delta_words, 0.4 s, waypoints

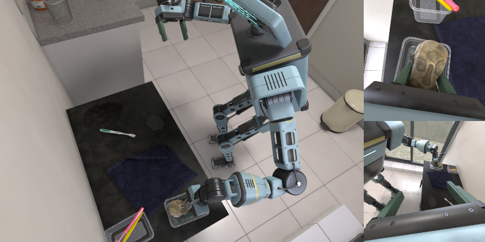R 20 627 785, 31 58 -76, -73 -36 -57, 110. L 83 1010 183, -47 87 -15, -31 -1 95, 58. Camera 1796, 6 85 52, 100 -7 0

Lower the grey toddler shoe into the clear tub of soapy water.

R right 0 close 60 L right 0 tipaway 0 open 15
